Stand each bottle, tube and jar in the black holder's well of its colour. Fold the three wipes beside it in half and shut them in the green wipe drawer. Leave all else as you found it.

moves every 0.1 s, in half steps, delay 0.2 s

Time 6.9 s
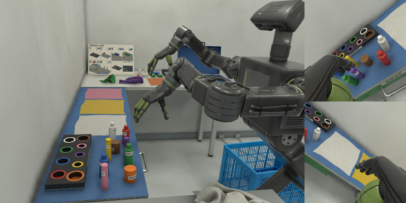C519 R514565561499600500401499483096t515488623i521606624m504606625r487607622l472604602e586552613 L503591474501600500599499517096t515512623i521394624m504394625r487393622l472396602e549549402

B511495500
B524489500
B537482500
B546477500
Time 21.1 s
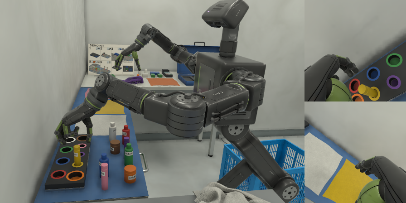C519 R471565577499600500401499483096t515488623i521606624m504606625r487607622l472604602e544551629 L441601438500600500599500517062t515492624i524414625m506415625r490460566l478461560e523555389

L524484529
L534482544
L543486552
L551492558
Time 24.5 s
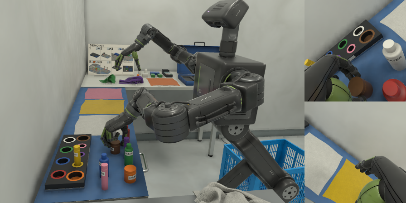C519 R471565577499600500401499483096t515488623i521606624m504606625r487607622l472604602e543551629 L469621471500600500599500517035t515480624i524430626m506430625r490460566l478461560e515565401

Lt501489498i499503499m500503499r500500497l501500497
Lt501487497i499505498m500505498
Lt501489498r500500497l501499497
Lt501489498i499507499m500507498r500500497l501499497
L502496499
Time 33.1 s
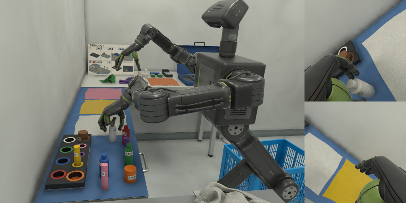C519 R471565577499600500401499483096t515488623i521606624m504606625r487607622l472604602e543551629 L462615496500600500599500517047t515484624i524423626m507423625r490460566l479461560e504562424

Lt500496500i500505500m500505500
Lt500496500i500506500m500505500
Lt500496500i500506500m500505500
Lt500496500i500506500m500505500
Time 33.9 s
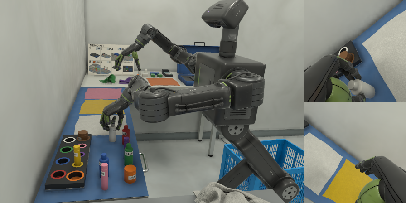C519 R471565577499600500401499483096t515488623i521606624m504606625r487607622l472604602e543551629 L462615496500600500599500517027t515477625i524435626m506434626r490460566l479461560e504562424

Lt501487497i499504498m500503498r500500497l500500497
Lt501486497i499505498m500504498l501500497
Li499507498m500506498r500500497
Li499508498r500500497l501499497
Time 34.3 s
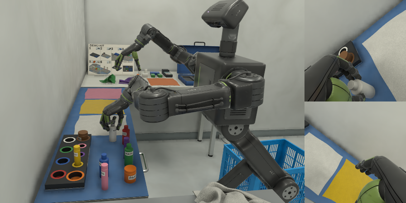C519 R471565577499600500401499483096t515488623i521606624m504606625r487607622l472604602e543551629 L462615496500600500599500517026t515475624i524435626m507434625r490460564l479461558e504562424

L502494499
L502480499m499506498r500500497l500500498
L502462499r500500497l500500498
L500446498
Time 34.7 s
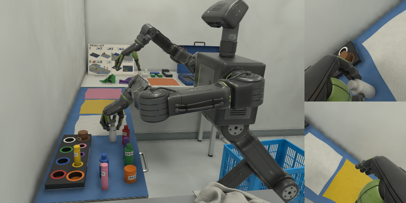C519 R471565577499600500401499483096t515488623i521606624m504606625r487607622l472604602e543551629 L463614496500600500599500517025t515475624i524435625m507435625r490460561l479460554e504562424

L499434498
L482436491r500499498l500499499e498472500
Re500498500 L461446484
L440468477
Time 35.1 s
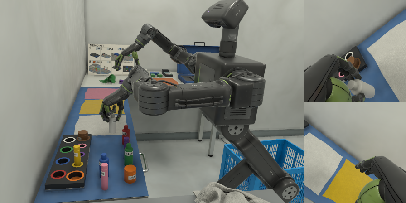C519 R471565577499600500401499483096t515488623i521606624m504606625r487607622l472604602e543551629 L462602496500600500599500517025t515475624i524435625m506435625r490460558l479460553e504556424

L427486471r499499499l500499499
L423498470
L425496471
L426496473r500498499
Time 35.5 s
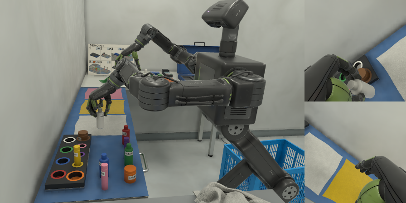C519 R471565577499600500401499483096t515488623i521606624m504606625r487607622l472604602e543551629 L448597490501600500599499517025t515475624i524435625m506435625r490459557l478459551e504552423

L428498474
L434498475
L442500477
L449506481
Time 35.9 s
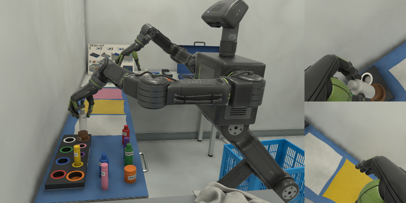C519 R471565577499600500401499483096t515488623i521606624m504606625r487607622l472604602e543551629 L431597485501600500599499517025t515475624i524435625m506435625r490457556l478458551e503552426

L461516484
L476526490
L489530495
L499528498
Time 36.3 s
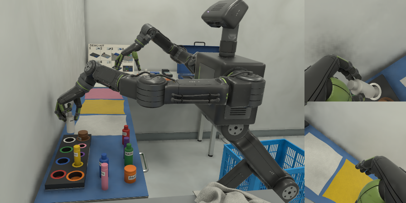C519 R471565577499600500401499483096t515488623i521606624m504606625r487607622l472604602e543551629 L421600481500600500599500517025t515475624i524435625m506435625r490457556l478458551e502553431

L502522499
L502512499
hold
hold
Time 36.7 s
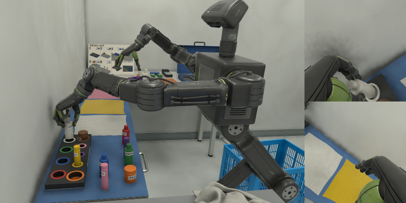C519 R471565577499600500401499483096t515488623i521606624m504606625r487607622l472604602e543551629 L420606481500600500599500517025t515475624i524435625m506435625r490457556l478458551e502556433

hold
L502500499
L502504499
L502508499
L502512499
L502514499
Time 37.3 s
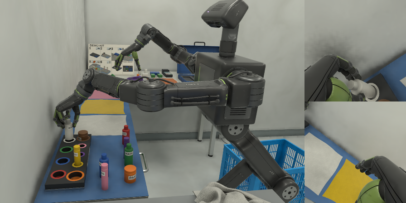C519 R471565577499600500401499483096t515488623i521606624m504606625r487607622l472604602e544551629 L420607481500600500599500517025t515475624i524435625m506435625r490457556l478458551e502557433

L502512499
L502510499
L502510499
L502510499e501514504
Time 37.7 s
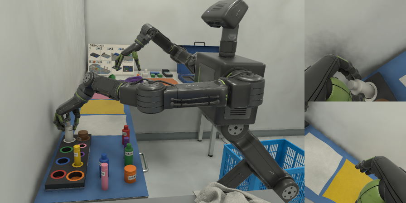C519 R471565577499600500401499483096t515488623i521606624m504606625r487607622l472604602e543551629 L420610481500600500599500517025t515475624i524435625m506435625r490457556l478458551e502558433

L502508499
hold
hold
Lt501491498i499506499m500504499
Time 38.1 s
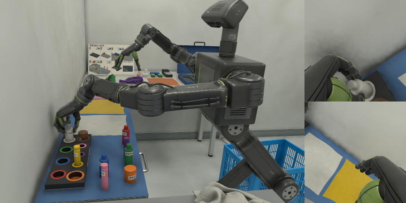C519 R471565577499600500401499483096t515488623i521606624m504606625r487607622l472604602e543551629 L420613481500600500599500517025t515475624i524435625m506435625r490457556l478458551e502561433

Lt500497500i500502500m500501500
Lt500501500i500499500m500499500
Lt500503500i500497500m500497500
Lt500505500i500495500m500495500
Lt500506500i500491500m500492500r500502504l500500503
L502498499t500502500i500493500m500494500r500501504l500501503
Li500496500r500502507l501502506
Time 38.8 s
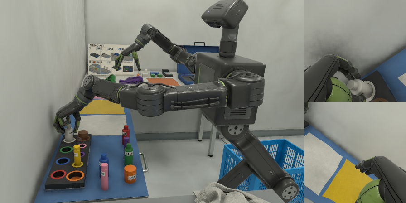C519 R471565577499600500401499483096t515488623i521606624m504606625r487607622l472604602e543551629 L420613481500600500599500517034t515480625i524431626m506431625r490457556l478458551e502561433

Ll500501503
Lr500500503l500500503
Lr500500502l500500502
Lr500500502
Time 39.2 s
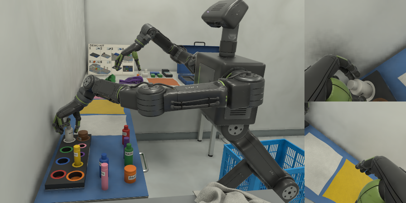C519 R471565577499600500401499483096t515488623i521606624m504606625r487607622l472604602e543551629 L420613481500600500599500517040t515481625i524426626m506426625r490459563l478460557e502561433

L502496499
L502488499r500500502l501500501
L502478499
L502470499l500501501
L502462499l500501501
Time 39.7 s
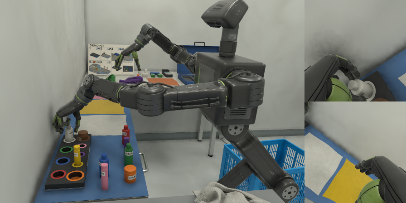C519 R471565577499600500401499483096t515488623i521606624m504606625r487607622l472604602e543551629 L420612481500600500599500517040t515481625i524426626m506426625r490459566l479460559e502560433

L502456499
L502454499
L503470497
L502488499
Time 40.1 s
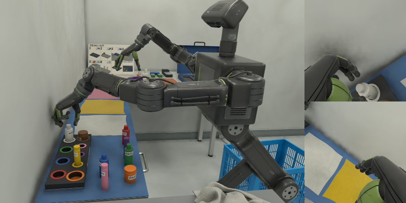C519 R471565577499600500401499483096t515488623i521606624m504606625r487607622l472604602e543551629 L420604481500600500599500517040t515481625i524426626m506426625r490459566l479461560e502557433

hold
hold
L526484488t500507500i500493500m500493500
L550470475
L569472462
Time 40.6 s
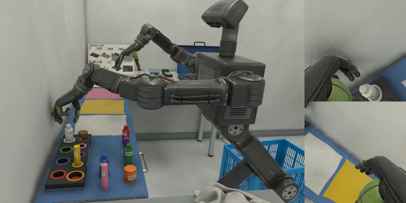C519 R471565577499600500401499483096t515488623i521606624m504606625r487607622l472604602e543551629 L420602481500600500599500517040t515481625i524426626m506426625r490459566l479461560e502555433

L578486460
L583494457
L585496458
L585498458e534508430
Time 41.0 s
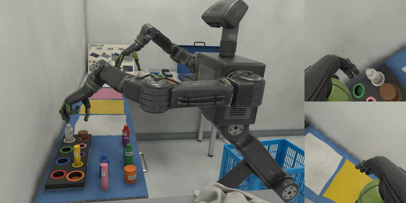C519 R471565577499600500401499483096t515488623i521606624m504606625r487607622l472604602e543551629 L433597475499600500599501517053t514487625i524419626m506419625r490459566l479461560e506553418

L585498458
L585500458
L585500458
L585500458
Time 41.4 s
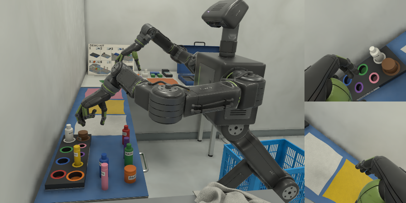C519 R471565577499600500401499483096t515488623i521606624m504606625r487607622l472604602e544551629 L450597466499600500599501517054t514488625i524419626m506419625r490459566l479461560e513553402

L585500458
L583500457
L581502458
L570516466
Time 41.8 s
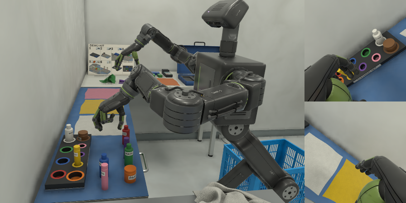C519 R471565577499600500401499483096t515488623i521606624m504606625r487607622l472604602e544551629 L468597458499600500599501517054t514488625i524419626m506419625r490459566l479461560e522554390

L556532473
L533546484
L515554491
L503550497
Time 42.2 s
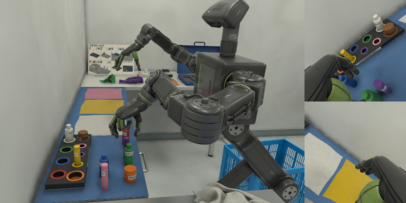C519 R471565577499600500401499483096t515488623i521606624m504606625r487607622l472604602e544551629 L483600450500600500599501517054t514488625i524419626m506419625r490459566l479461560e532556381

L500542498
L500534500
L502526500
L502514499
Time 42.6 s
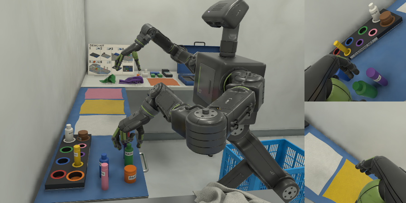C519 R471565577499600500401499483096t515488623i521606624m504606625r487607622l472604602e544551629 L484611450500600500599500517054t514488625i524419626m506419625r490459566l479461560e534561380

hold
hold
hold
Lt501493500i500505500m500505500
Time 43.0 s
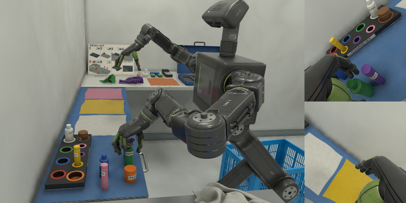C519 R471565577499600500401499483096t515488623i521606624m504606625r487607622l472604602e544551629 L484615450500600500599500517054t514488625i524419626m506419625r490459566l479461560e534563380

hold
Li500506500m500505500
Lt500496500i500506500m500505500
Lt500496500i500506500m500505500
Lt500496500i500507500m500505500
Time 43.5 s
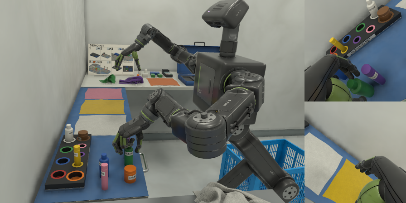C519 R471565577499600500401499483096t515488623i521606624m504606625r487607622l472604602e544551629 L484615450500600500599500517042t515481625i524425626m506424625r490459566l479461560e534563380

Lt500496500i500507500m500505500
Lt500495500i500507500m500505500
Lt500495500i500507500m500505500
Lt499500500i499502499m500505500
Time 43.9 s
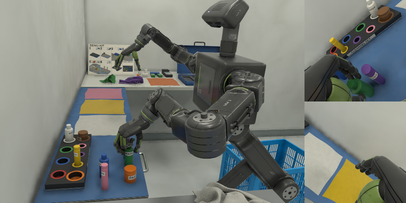C519 R471565577499600500401499483096t515488623i521606624m504606625r487607622l472604602e544551629 L484615450500600500599500517030t515477625i524433626m506431625r490459566l479461560e534563380

Lt500498499i499504499m500501500
Lt501492498i499505498m500501499r500500499l500500499
Lt501487497i499507498m500502498r500500497l501500497
Lt501487497m500504498
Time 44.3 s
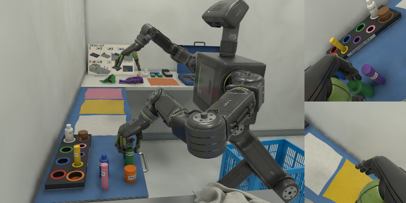C519 R471565577499600500401499483096t515488623i521606624m504606625r487607622l472604602e544551629 L484615450500600500599500517027t515477625i524436626m506434626r490459566l479461560e534563380

Lr500500497l501499497
Lr500500497l501499497
Lr500500497
Lt502488498r500500497l500500498
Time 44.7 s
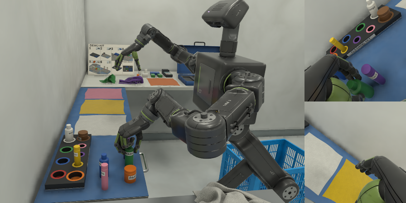C519 R471565577499600500401499483096t515488623i521606624m504606625r487607622l472604602e544551629 L484615450500600500599500517025t514475624i524436626m506434625r490460563l479461556e534563380

Lm500505499r500500497l500500498
L502488499t502487497i499508498l500500498
L502470499r500499497l500499498
L499454498
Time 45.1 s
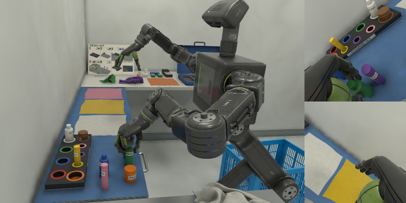C519 R471565577499600500401499483096t515488623i521606624m504606625r487607622l472604602e544551629 L484615450500600500599500517025t515475624i524436626m506434625r490460559l479460553e534563380

L492442498
L474448498m500505498r499499499l500499499
L447464497
L426482498
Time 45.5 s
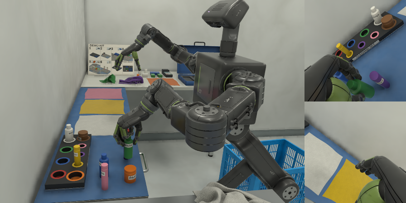C519 R471565577499600500401499483096t515488623i521606624m504606625r487607622l472604602e544551629 L483605449500600500599500517025t515474624i524436626m506434625r490459557l479459552e534559380

L419492502r500499499
L418498508
L420498515
L421498519
